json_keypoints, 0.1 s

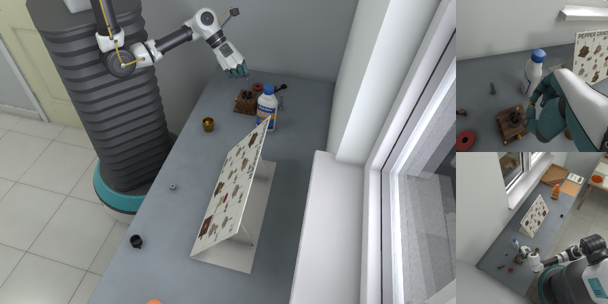R 368 -374 166, 39 -3 -92, -5 -100 0, 1, tips 17 34 106, 19 56 108, 6 44 68, -10 42 60, -21 40 55. Base. Camera -179 -1203 873, 33 57 -75, 86 -52 -2
{"arm": {"points": [321.4, -370.9, 276.6, 368.4, -363.6, 166.0, 367.3, -384.2, 166.1], "thumb": [17.5, 34.2, 106.3], "index": [18.5, 56.0, 108.1], "middle": [6.5, 43.6, 67.6], "ring": [-10.3, 41.5, 60.4], "little": [-21.3, 40.2, 54.8]}, "base": [0.0, 0.0, 0.000]}

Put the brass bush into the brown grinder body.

{"arm": {"points": [324.7, -369.6, 265.1, 371.9, -362.0, 154.6, 371.0, -382.0, 154.6], "thumb": [18.1, 36.6, 105.1], "index": [19.5, 52.0, 106.3], "middle": [6.4, 43.7, 67.1], "ring": [-10.4, 41.5, 60.3], "little": [-20.7, 40.2, 54.9]}, "base": [0.1, -0.1, 0.000]}
